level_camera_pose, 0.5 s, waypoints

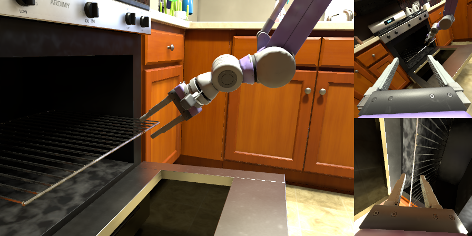R -64 197 711, -75 61 26, -58 -79 21, 40. L 225 9 168, -63 7 78, 74 37 56, 80. Camera 766, 1 24 97, 100 -3 0
R484549428425561526442421521040 L556502292437507578574537556080

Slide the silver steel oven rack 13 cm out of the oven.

done
